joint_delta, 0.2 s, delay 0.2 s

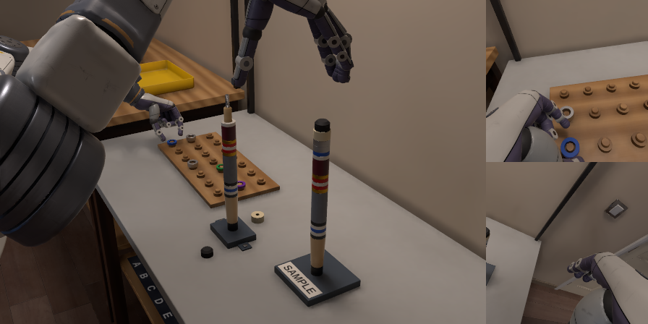R joints 127 39 -83 86 -90 97 -133, 556 -188 1226, 0 0 -100, 100 0 0, 96, tips 15 -12 123, 21 106 124, 4 106 125, -13 107 122, -28 104 102. L joints 81 94 -108 64 152 -38 -27, 448 688 792, 23 -45 -86, -89 -45 0, 26, tips 15 -18 125, 15 -75 125, 7 -44 74, -10 -40 66, -21 -39 59. Torso joints 583. Base. Camera 386 -806 1424, 16 88 -44, 98 -19 -3

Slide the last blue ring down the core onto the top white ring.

L486481472475569511443499t500500500i500500500m500500500r500500499l500500499 B500500500
